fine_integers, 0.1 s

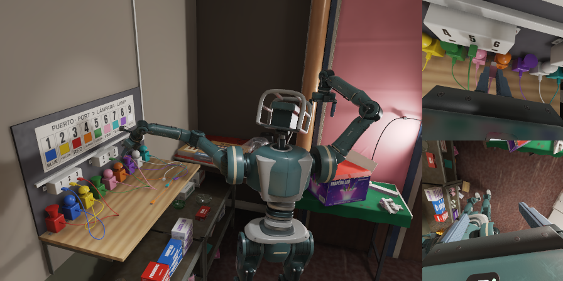R 303 -286 415, 0 0 -100, 0 -100 0, 110. L 291 790 200, 20 57 -80, 94 -35 -1, 16. Base. Camera -1178 366 827, 94 -3 -35, -4 -100 0
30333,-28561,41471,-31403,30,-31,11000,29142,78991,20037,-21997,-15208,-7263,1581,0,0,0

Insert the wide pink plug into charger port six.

30323,-28556,41476,-31412,31,-29,11000,29731,80340,19603,-21979,-15235,-7351,0,-21,17,0
